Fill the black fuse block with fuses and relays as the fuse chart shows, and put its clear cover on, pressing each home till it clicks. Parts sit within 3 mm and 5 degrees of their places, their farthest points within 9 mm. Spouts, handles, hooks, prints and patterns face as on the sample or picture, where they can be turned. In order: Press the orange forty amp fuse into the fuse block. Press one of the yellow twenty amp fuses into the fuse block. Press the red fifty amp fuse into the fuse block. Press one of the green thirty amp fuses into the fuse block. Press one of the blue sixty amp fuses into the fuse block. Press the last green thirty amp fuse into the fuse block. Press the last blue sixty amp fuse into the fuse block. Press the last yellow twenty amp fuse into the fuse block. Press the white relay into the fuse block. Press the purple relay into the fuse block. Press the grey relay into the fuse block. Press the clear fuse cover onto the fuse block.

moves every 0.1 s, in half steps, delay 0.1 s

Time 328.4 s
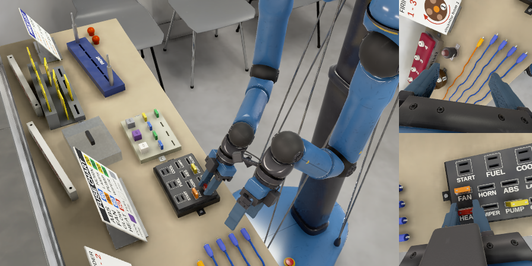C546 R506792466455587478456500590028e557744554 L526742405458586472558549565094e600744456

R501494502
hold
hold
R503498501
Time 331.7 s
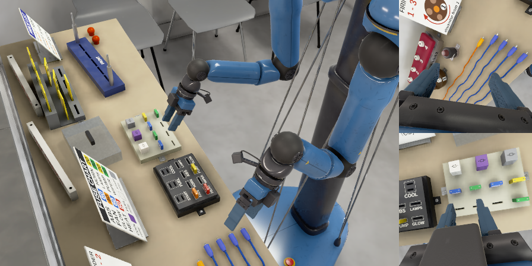C546 R473782530457587478456501590042e576742562 L526742405459586472558549565094e600744456

R449506597
R452514593
R457528585
R470542558
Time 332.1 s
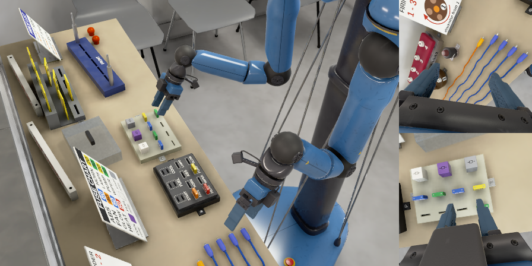C546 R463784551456587478456501590042e568744556 L526742405459587472558549565094e600744456

R485552528
R497548508
R500534500
R501518497
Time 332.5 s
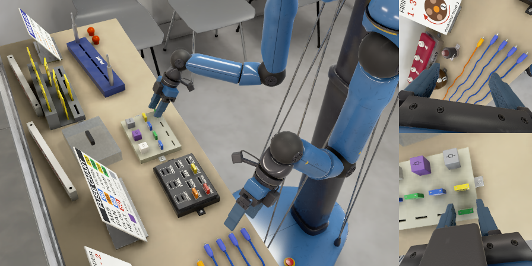C546 R460795557456587478456501590042e564744556 L526742405459587472558549565094e600744456

hold
hold
R500500500500500500478
hold
hold
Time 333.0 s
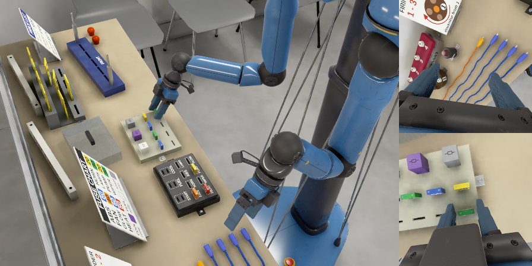C546 R460796556456587478456500590042e564744556 L526742405459587472558549565094e600744456

hold
hold
R500484500
R500458500
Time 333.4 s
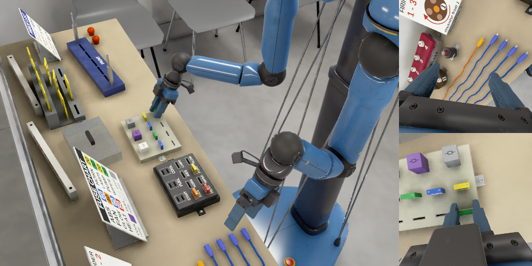C546 R460796556456587478456500590028e564744556 L526742405459587472558549565094e600744456

R504438494500500500490
R511426480
R524438453
R538464426
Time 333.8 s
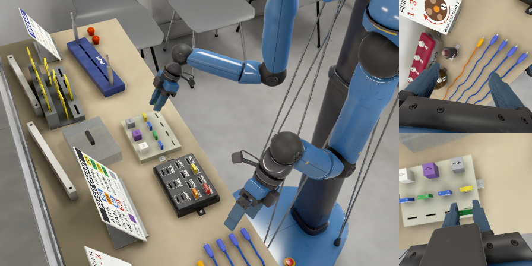C546 R461784555456587479456500590028e565744556 L526742405459587472558549565094e600744456

R547484409
R549494404
R548498402
R548500402
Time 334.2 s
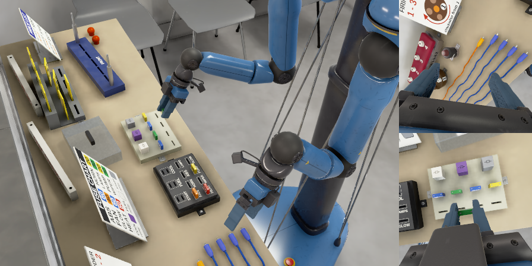C546 R470779536456587479457500590028e574743559 L526742404459587472558549565094e600744456

R548500402
R550500401
R551500403
R550500401
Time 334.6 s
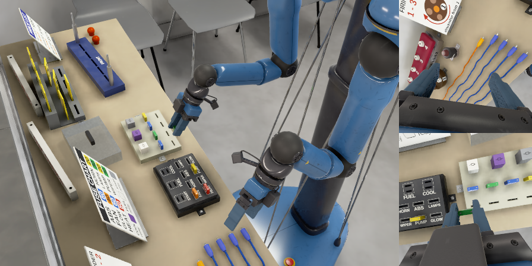C546 R481778514456587479457500590028e575742566 L526742405459587472558549565094e600744456

R548500402
R547500400
R549504404
R547510409
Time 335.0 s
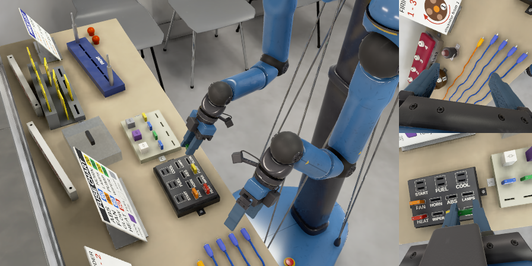C546 R492778493456587479457500590028e566743567 L526742405459587472558549565094e600744456

R535522427
R522538454
R511540478
R504532494
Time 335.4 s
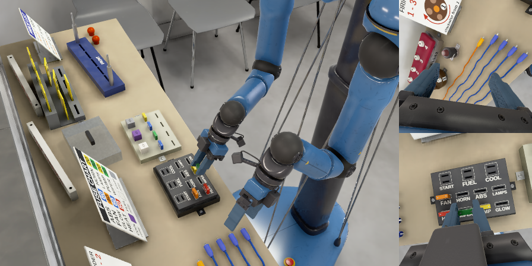C546 R500783477456587479457500590028e560744561 L526742404459587472558549565094e600744456

R500518500
hold
hold
hold
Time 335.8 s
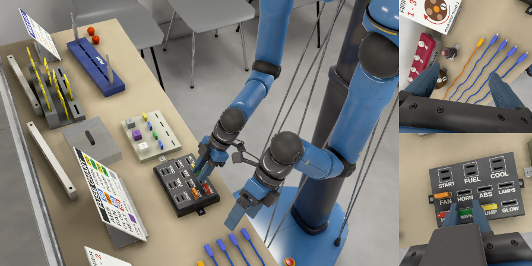C546 R501788476456587478456500590028e560744561 L526742405459587472558549565094e600744456

R500506500
R501512502
R501516502
R500516500
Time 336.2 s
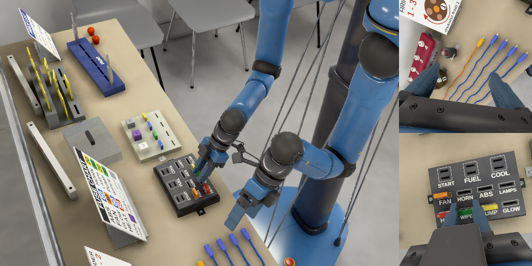C546 R501789476456587479456500590028e560744561 L526742404459587472558549565094e600744456

R502520499
R503526501
R501526502
R501530502503500497500
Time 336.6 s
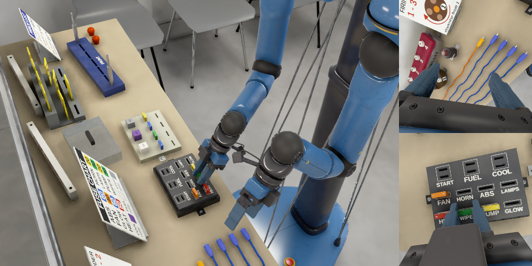C546 R501791476455587478456500590028e560744561 L526742405458586472558549565094e600744456

hold
hold
R501508502
R501496502
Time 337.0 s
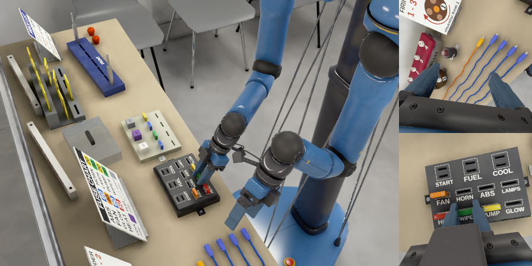C546 R501792476455587478456500590028e560744561 L526742405458586472558549565094e600744456

R501494502
hold
hold
R503498501
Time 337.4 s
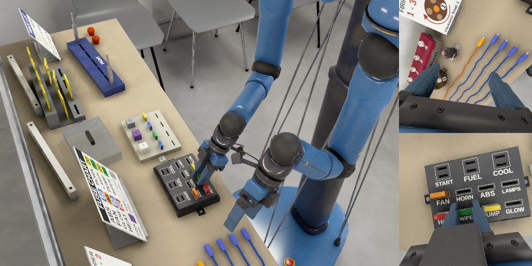C546 R501792476457588479456500590028e560744561 L526743404459587472558549565094e600744456

hold
hold
hold
R500500500500500500500
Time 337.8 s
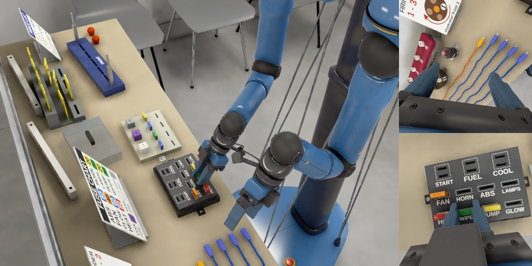C546 R501792476456587479456500590028e560744561 L526742404459587472558549565094e600744456

hold
hold
hold
R500500500500500500510
R500500500500500500508
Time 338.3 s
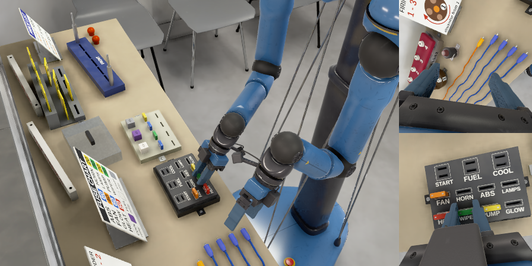C546 R501792476456587479456500590028e560744561 L526742405459587472558549565094e600744456

hold
hold
R500498500
R501480502
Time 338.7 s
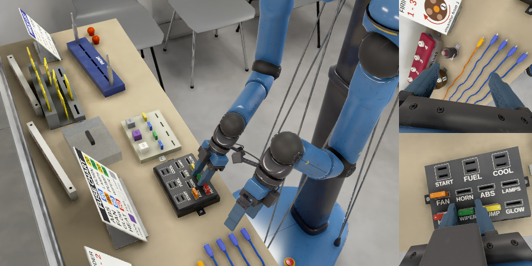C546 R501792476456587479456500590036e560744561 L526742405459587472558549565094e600744456

R501450502
R489440515
R471450534500500500506
R453472554
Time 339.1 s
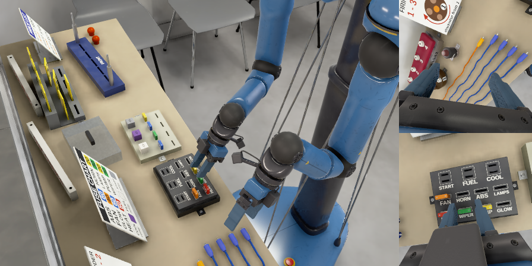C546 R499782478456587479456500590036e560744561 L526742404459587472558549565094e600744456

R438492571
R430504581
R430508583502500499500
R430508581
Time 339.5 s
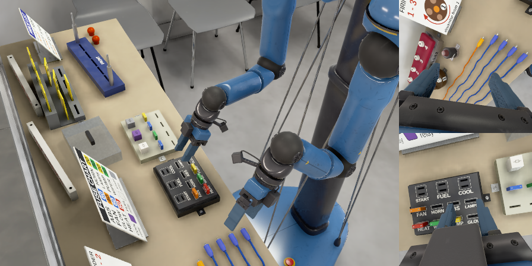C546 R485781494457588479456500590042e564744564 L526742405459587472558549565094e600744456

R429510579
R432518576
R440532568
R457544548
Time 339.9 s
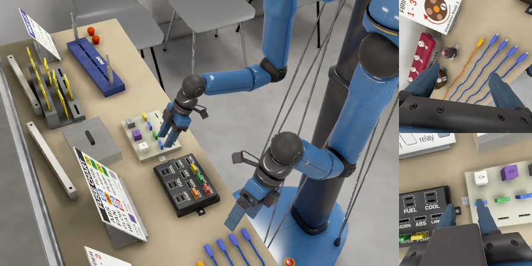C546 R470784511457588479456500590042e566744561 L526742404459587472558549565094e600744456

R481554523
R496548506
R500532500
R502518499
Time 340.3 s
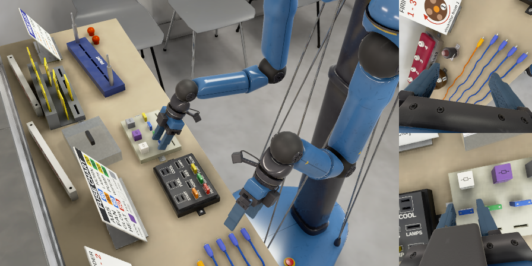C546 R466795516457588479456500590042e565744559 L526742405459587472558549565094e600744456

hold
hold
R500498500500500500478
hold
hold
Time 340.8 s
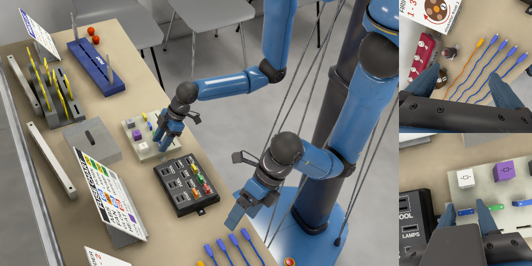C546 R466796516457588479456500590042e565744559 L526742405459587472558549565094e600744456

R500500500
hold
hold
hold
R500484500
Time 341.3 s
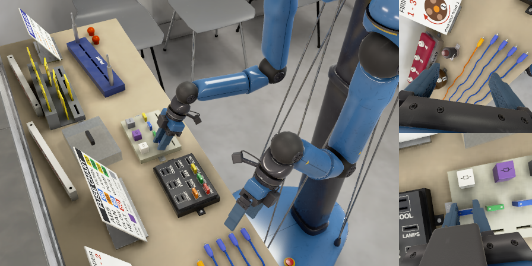C546 R466796516457588479456500590028e565744559 L526742405459587472558549565094e600744456

R500460500
R505442496
R511432491
R529440477
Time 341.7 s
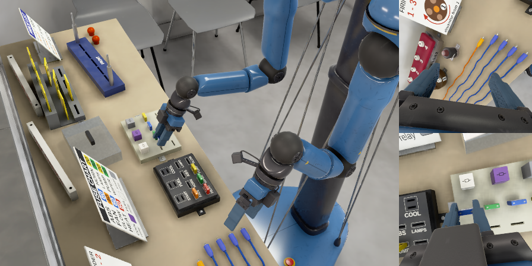C546 R466788516457588479456500590028e565744559 L526742405459587472558549565094e600744456

R552460459
R567478446
R571490442
R568504446
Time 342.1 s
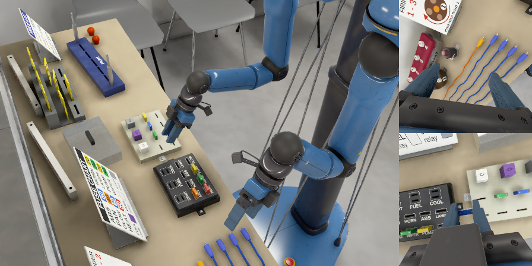C546 R477779508457588480456499590028e567744563 L526742405459587472558549565094e600744456

R561516453
R543528467499500498500
R521538483
R508536492
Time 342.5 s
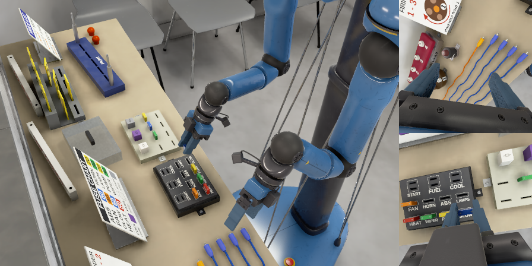C546 R490782498457588480456499590028e568743568 L526742405459587472558549565094e600744456

R504524498
R500512500
hold
R500500500
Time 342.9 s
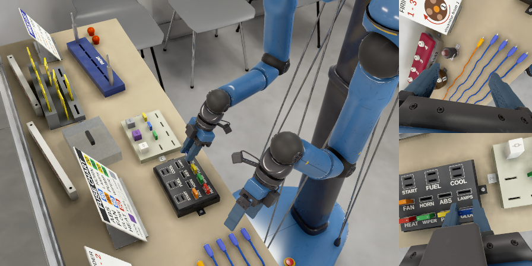C546 R491788497457588479456500590028e569743568 L526742405459587472558549565094e600744456

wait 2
R500502500
R500508500
R500514500
R500516500
